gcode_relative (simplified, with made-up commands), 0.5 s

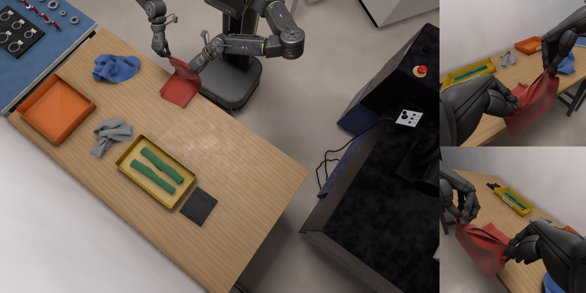R 479 -58 984, -8 26 -96, 97 26 -1, 0, tips 18 39 104, 18 48 107, 3 37 103, -11 38 103, -23 40 92. L 461 64 971, -8 -44 -89, -98 18 0, 0, tips 5 -40 102, 18 -37 104, 4 -52 105, -10 -48 102, -23 -42 92. Base. Camera 997 574 2095, -24 -16 -96, -55 84 0

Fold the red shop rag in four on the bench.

T1 G91 G1 X49.6 Y11.3 Z-25.4 A-0.4 B3.2 C-0.2 S0.0
T2 G91 G1 X45.7 Y10.6 Z-20.4 A-0.5 B2.9 C-0.1 S0.0
